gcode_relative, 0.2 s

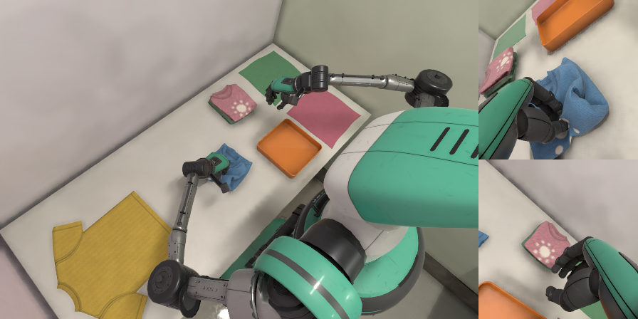R 445 -271 194, 0 -1 -100, 100 8 0, 21, tips 15 28 125, 21 64 125, 4 64 125, -13 65 122, -28 67 109. L 431 12 21, 0 -1 -100, -10 100 0, 0, tips 15 -39 125, 21 -56 126, 5 -52 126, -12 -48 122, -27 -50 109. Base. Camera 140 344 992, 26 -39 -88, -71 -69 10

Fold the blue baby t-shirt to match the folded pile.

T1 G91 G1 X0.0 Y0.0 Z0.0 A0.0 B0.0 C0.0 S20.8
T2 G91 G1 X0.1 Y-1.2 Z7.8 A-0.8 B-0.1 C0.0 S0.0
